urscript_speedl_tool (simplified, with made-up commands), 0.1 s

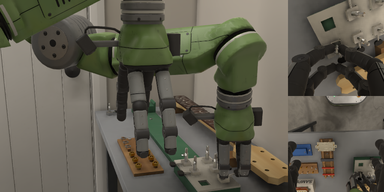R -2 166 477, 0 100 0, -24 0 97, 126, tips 18 -74 147, 18 74 147, -18 74 147, -18 -74 147. L 172 302 617, 10 97 23, 12 -24 96, 2, tips 19 10 147, 18 -9 148, -18 -5 146, -18 6 146. Base. Camera 1222, 0 24 97, 100 0 0

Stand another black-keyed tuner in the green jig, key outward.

right: speedl(in_tool([0.000, 0.000, 0.000, 0.00, 0.00, 0.00]), a=5)
right: rq_move(0)
right: set_thumb([0.000, 0.000, 0.000])
right: set_index([0.000, 0.000, 0.000])
right: set_middle([0.000, 0.000, 0.000])
right: set_ring([0.000, 0.000, 0.000])
left: speedl(in_tool([-0.003, 0.014, 0.018, 0.40, 0.18, 0.02]), a=5)
left: rq_move(255)
left: set_thumb([0.000, 0.000, 0.000])
left: set_index([0.000, 0.000, 0.000])
left: set_middle([0.000, 0.000, 0.000])
left: set_ring([0.000, 0.000, 0.000])
set_base([0.000, 0.000, 0.00])
